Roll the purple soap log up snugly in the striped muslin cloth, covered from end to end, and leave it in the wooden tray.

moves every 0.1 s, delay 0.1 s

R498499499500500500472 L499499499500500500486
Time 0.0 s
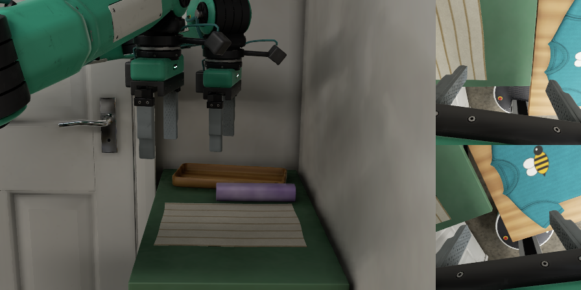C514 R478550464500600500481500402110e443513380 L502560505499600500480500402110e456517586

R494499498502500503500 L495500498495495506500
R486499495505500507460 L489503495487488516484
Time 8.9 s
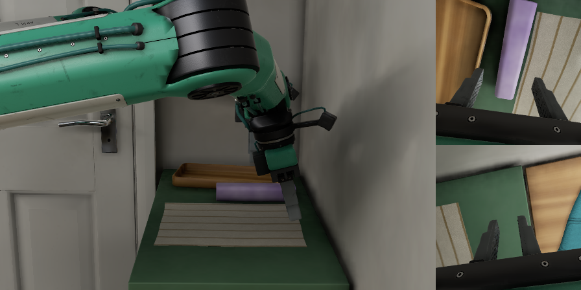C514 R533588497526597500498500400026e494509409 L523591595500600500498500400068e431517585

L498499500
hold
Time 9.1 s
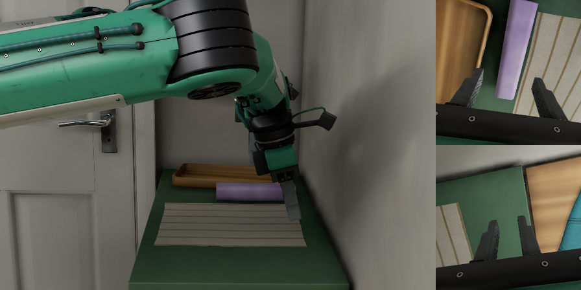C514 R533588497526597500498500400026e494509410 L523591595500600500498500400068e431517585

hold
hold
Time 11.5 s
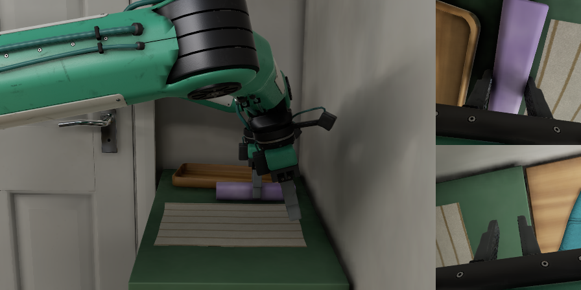C514 R533588497526597500498500400026e494509410 L525614595499600500497500400043e436530580

L497473494500504499500
L494479488500510500500
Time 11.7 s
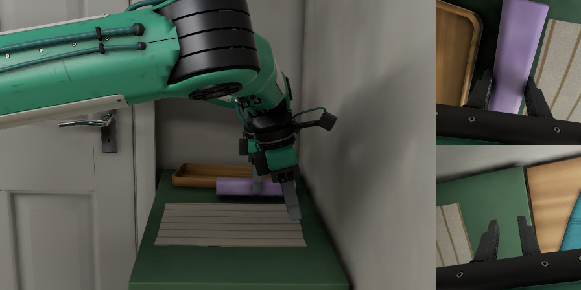C514 R534588497526597500498500400026e494509410 L525609595500600500496500400043e434527582

L492486481500520500500
L489494474500529500500e495490506
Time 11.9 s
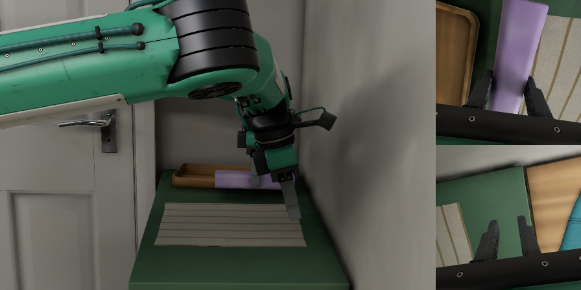C514 R533588497526597500498500400026e494509410 L524605592500600500486500401043e432524584

L488498471500532500500e495491505
L488498470500533501500e498495502
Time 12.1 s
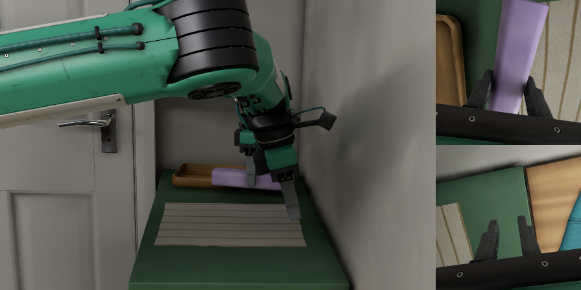C514 R533588497526597500498500400026e494509410 L521605584500600500457500410043e431521586

L488498469500533501500e497497502
L487499470500533500500e498499503
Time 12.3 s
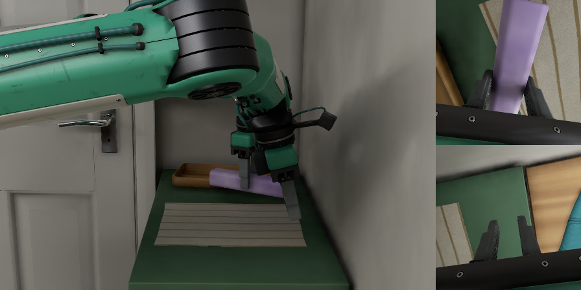C514 R533588497526597500498500400026e494509410 L519605579500600500440500420043e429519587

L487498470500533500500e498498502
L488499470500533500500
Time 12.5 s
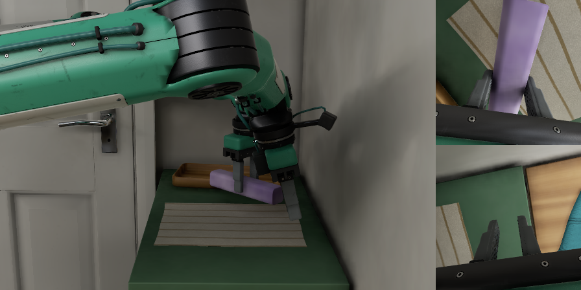C514 R533588497526597500498500400026e494509410 L517605573500600500422500437043e428518589

R499499499 L488498470500533500500
L488500470500532501500e501500498
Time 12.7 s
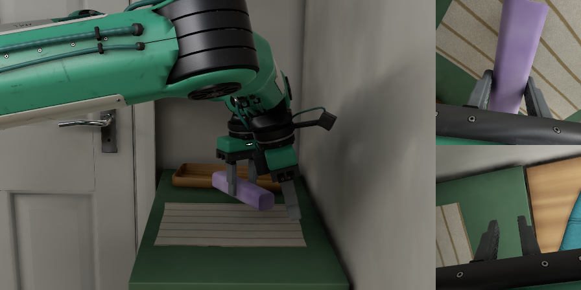C514 R533588497526597500498500400026e494509410 L514605567500600500409500459043e427518589

L489502474500530501500e504501496
L491506479500526500500e505504496
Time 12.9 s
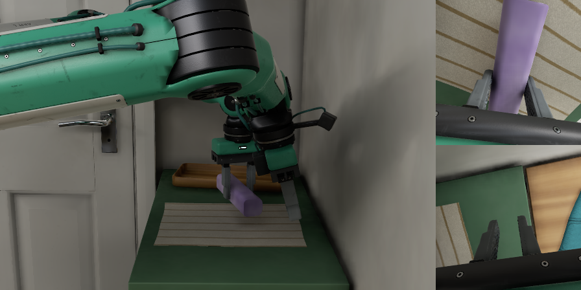C514 R533588497526597500498500400026e494509410 L512605560500600500402500483043e428518589

L494509486500516500500
L496512492
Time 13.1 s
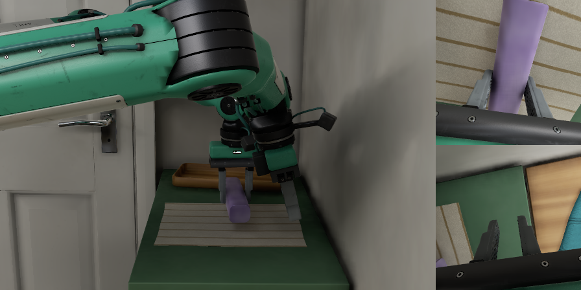C514 R533588497526597500498500400026e494509410 L510608556500600500400500502043e428519589

L498514497
L499515499500500500519
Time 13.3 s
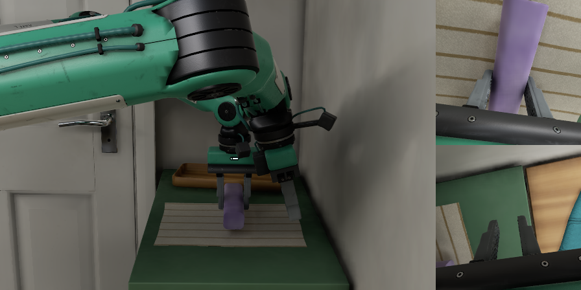C514 R533588497526597500498500400026e494509410 L510611555500600500400500502043e429521588

L499509499
L499502499
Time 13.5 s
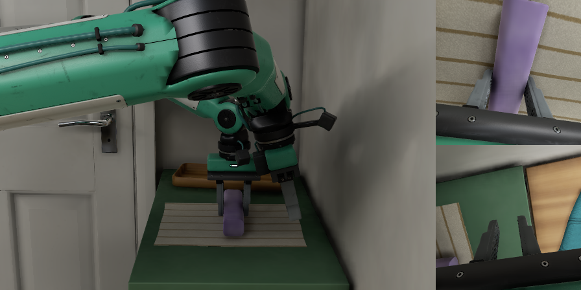C514 R533588497526597500498500400026e494509410 L510614555500600500400500503060e429522588

hold
hold
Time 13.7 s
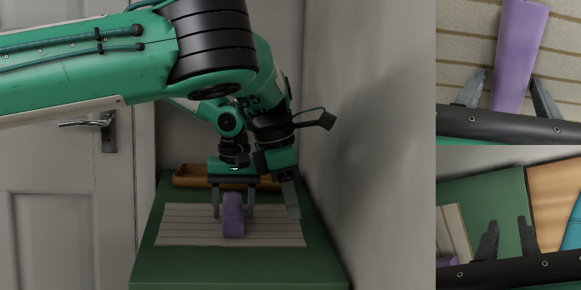C514 R533588497526597500498500400026e494509410 L510614555500600500400500503062e429522588

hold
L500479500
L502461501500498499495e499482500
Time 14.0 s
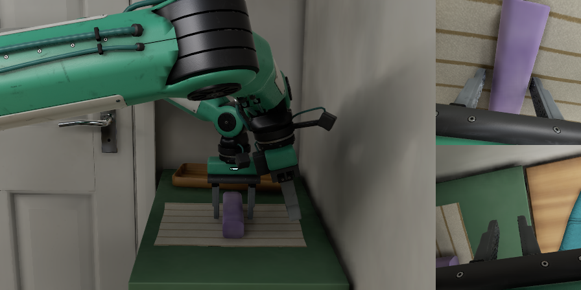C514 R534588497526597500498500400026e494509410 L510611555500600500400500503062e429521588

L508465505499488498500e499485499
L514482510497477497494e502496497
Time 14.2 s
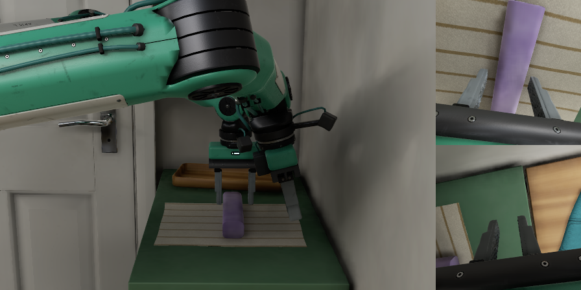C514 R533588497526597500498500400026e494509410 L512603556501600499400501495057e428516589

L520495514495469496500
R500501502 L524500516495466495494
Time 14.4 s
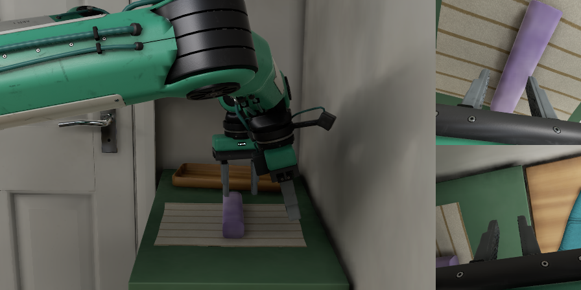C514 R533588497526597500498500400026e494509410 L518602561505600496406504466044e428517589

R503507516 L525502517495465495500
R507515530 L525503517496465495494e511511490
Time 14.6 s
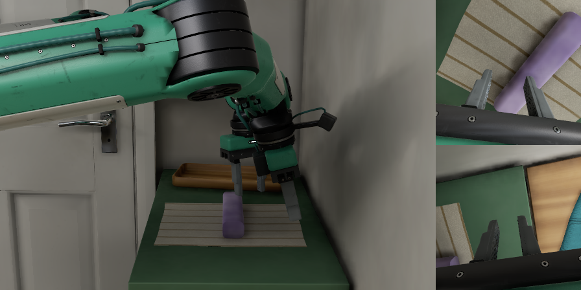C514 R534590500526597500498501400026e494511413 L522602563509599494415505447045e429519588

R509519537 L525503518496465495500e511507488
R509519538 L525503518495465495494
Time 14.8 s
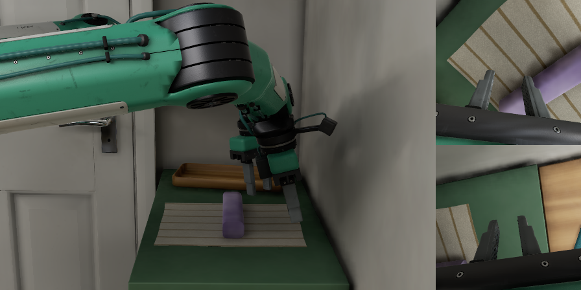C514 R536594508526597500498500400026e493515422 L528603568514599494432505427039e431520586

R509519538 L525502518495465495500
R509519538 L525502517496465495493
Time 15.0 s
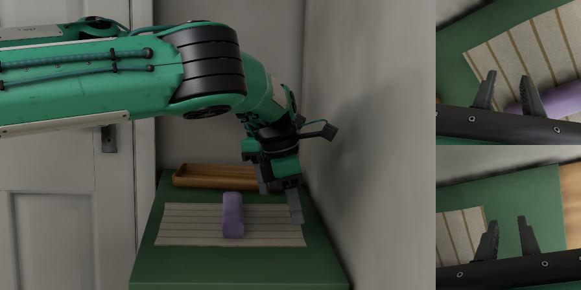C514 R538599517525597500498500400026e491521432 L534604572518598495455504411033e433523583

R509519537500500499500 L524501518496465495500e515511481
R509517534 L522502516496468495500
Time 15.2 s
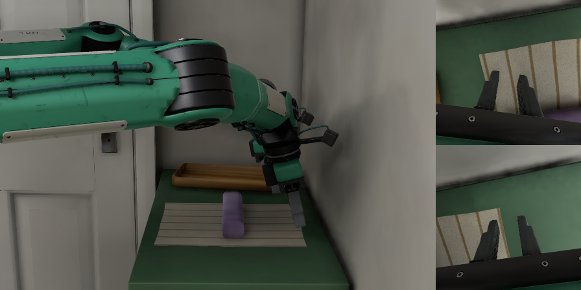C514 R541603525525597500498500400026e487527443 L539605576523597497480502402026e436525580

R505510521 L514500510498480496500
hold
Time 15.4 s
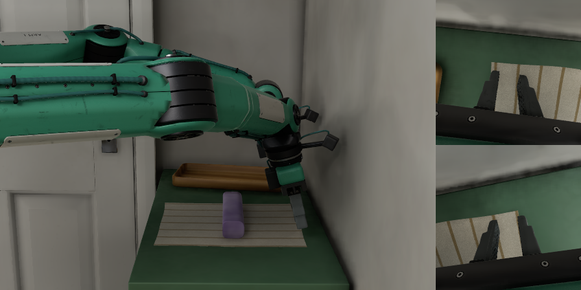C514 R542606531525597499498500400026e483531451 L543606579526597499497500400026e438526578

hold
R499498497 L498497497500500500500
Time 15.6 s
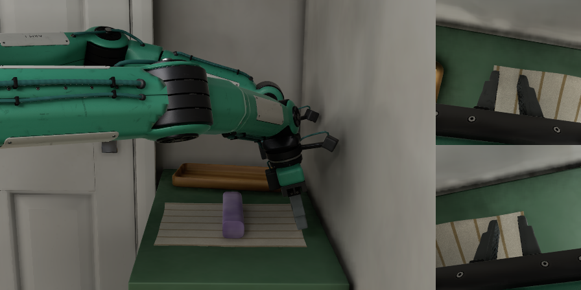C514 R542606531526597500498500400026e483531451 L543606579526597499498500400026e438526578

hold
R499501500 L499501499
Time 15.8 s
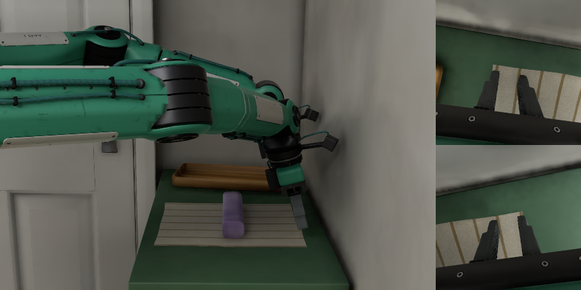C514 R542606531526597500498500400026e483531451 L543606579526597499498500400026e438526578

R499511501 L499511497
R499520502 L499520495
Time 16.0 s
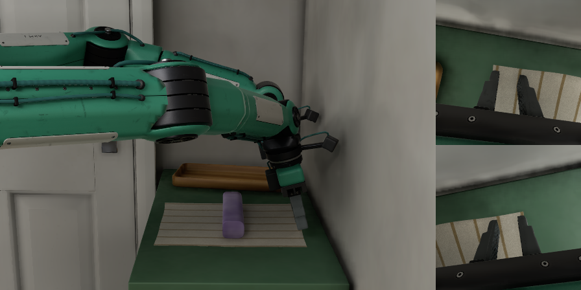C514 R542608531526597500498500400026e482533452 L543608578526597499498499400026e438528577

R499520501 L499520496
R499513499 L499515498
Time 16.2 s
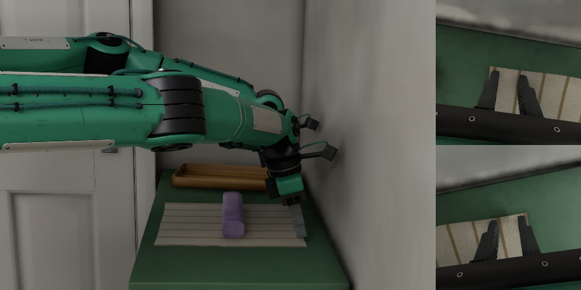C514 R542613532526597500498500400026e481537454 L543613578526597499498499400026e439531576

R498505498 L499510498
L498508498
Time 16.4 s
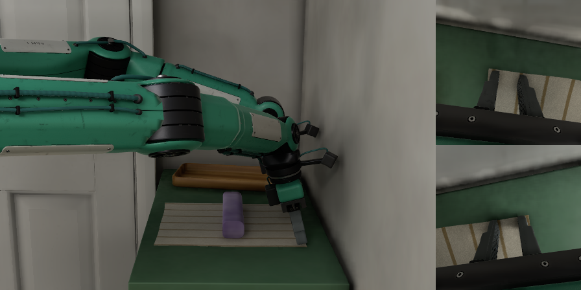C514 R542614532526597500498500400026e480537455 L543616578526597499498500400026e439533576

hold
hold
